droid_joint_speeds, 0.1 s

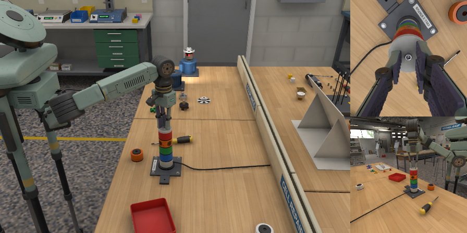R joints 60 120 -78 88 -60 101 163, 715 -79 218, 0 0 -100, -79 62 0, 19. Torso joints 574. Base. Camera 838 -1132 848, -7 87 -49, 100 7 -2

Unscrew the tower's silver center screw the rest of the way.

[0.01, 0.00, 0.01, 0.01, 0.00, -0.01, 0.00, 0.92, 0.000, 0.000, 0.000, 0.00]
